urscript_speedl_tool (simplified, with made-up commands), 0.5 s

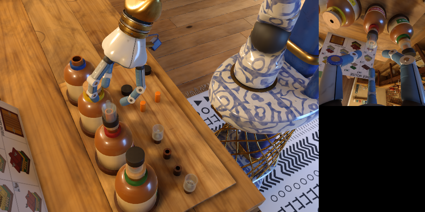R -88 444 408, -35 91 -23, 30 -12 -94, 55, tips 0 -36 147, 31 18 147, -31 18 147. Base. Camera 744, 4 76 64, 100 -5 0

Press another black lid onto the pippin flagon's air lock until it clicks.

speedl(in_tool([0.003, 0.010, -0.006, -0.15, -0.65, -0.16]), a=5)
rq_move(156)
set_thumb([0.000, 0.000, 0.000])
set_index([0.000, 0.000, 0.000])
set_middle([0.000, 0.000, 0.000])
set_base([0.000, 0.000, 0.000])
